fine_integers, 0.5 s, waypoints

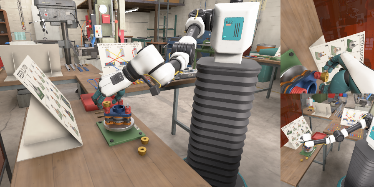R 637 -392 126, -35 -50 -79, 82 -57 0, 38, tips 15 20 124, 24 73 126, 6 73 126, -10 40 66, -22 39 59. Base. Camera 1155 -40 373, -87 -37 -33, -40 92 1
63746,-39247,12574,24099,12559,-8294,3796,1456,2017,12413,2351,7337,12564,588,7289,12556,-994,4008,6577,-2160,3930,5919,0,0,0

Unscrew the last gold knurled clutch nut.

63757,-39279,12603,24101,12554,-8289,2547,1461,2632,12464,2353,6473,12568,587,6473,12561,-998,4015,6564,-2106,3954,5874,2,-25,0
